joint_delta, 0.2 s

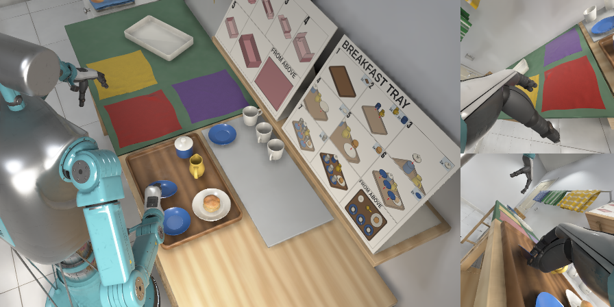R joints -37 37 -17 116 -3 10 17, 273 -167 44, 50 35 -79, 65 45 61, 2, tips 17 37 125, 21 55 125, 4 53 124. L joints 16 21 -13 136 13 -105 24, 413 219 201, 0 0 -100, -100 0 0, 96, tips 15 12 123, 21 -106 124, 4 -106 125. Torso joints 361. Base. Camera -337 -915 1392, 52 37 -77, 57 -82 -1

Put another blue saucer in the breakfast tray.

R501496500489499514498504t499498500i500503500m500502500 B500500500
